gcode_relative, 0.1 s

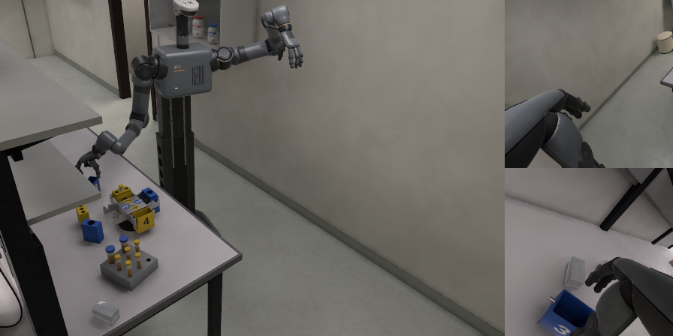R 234 -583 123, 1 0 -100, -61 -79 0, 72, tips 17 3 124, 28 91 125, 6 91 125, -13 40 67. L 505 336 658, 0 0 -100, -100 0 0, 96, tips 17 13 122, 29 -106 123, 6 -107 125, -18 -107 121. Base. Camera 2027 -830 1238, -71 47 -53, 52 85 6

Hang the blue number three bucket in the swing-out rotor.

T1 G91 G1 X0.1 Y0.1 Z-8.0 A0.0 B0.0 C0.0 S60.2
T1 M100 (thumb) 0.0 5.0 0.0
T1 M100 (index) -1.0 -5.0 0.0
T1 M100 (middle) 0.0 -5.0 0.0
